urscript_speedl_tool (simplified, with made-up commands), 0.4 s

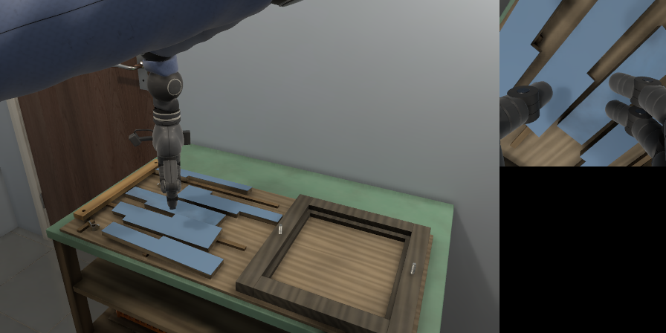R -182 538 874, -1 100 -5, -21 5 98, 54, tips 0 -42 177, 15 35 178, -15 35 178. Base. Camera 648, 1 47 88, 100 -1 0

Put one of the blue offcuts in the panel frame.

speedl(in_tool([0.057, -0.064, 0.005, -0.07, 0.05, 0.72]), a=5)
rq_move(175)
set_thumb([0.000, 0.006, 0.003])
set_index([0.000, 0.013, 0.003])
set_middle([0.000, 0.013, 0.003])
set_base([0.000, 0.000, 0.000])
